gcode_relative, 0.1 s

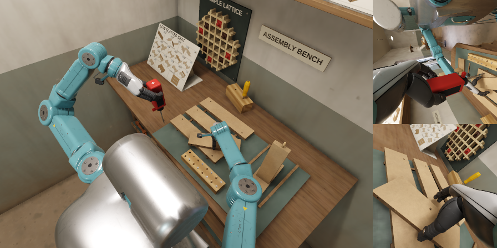R 584 174 75, 0 0 -100, 84 54 0, 93, tips 15 -7 124, 24 100 125, 7 101 125. L 358 309 452, 76 -21 -61, 27 96 0, 36, tips 17 -21 124, 23 -72 126, 7 -72 125. Base. Camera 22 -173 959, 46 45 -77, 70 -72 0

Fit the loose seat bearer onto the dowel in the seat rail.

T1 G91 G1 X0.0 Y0.1 Z-6.3 A0.0 B0.0 C0.0 S93.3
T2 G91 G1 X0.0 Y0.0 Z0.0 A0.0 B0.0 C0.0 S20.4
